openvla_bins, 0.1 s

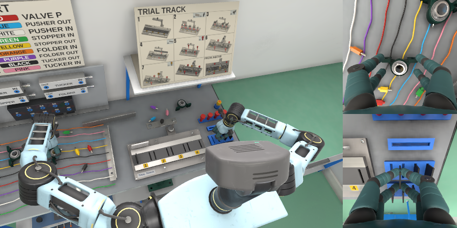R 249 109 1228, -15 53 84, 94 -19 28, 0, tips 19 -6 130, 19 7 130, -19 7 131, -19 -7 131. L -543 165 1050, -31 61 73, -63 -71 32, 64, tips 19 40 131, 19 -40 131, -19 -40 131, -19 40 131. Base. Camera 1107, 15 -52 -84

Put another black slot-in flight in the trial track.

111 132 123 128 128 128 0 128 128 128 128 128 128 128 128 128 128 128 128 128 128 128 128 128 128 146 128 128 128 128 128 128 128 128 128 128 128 128 128 128 128
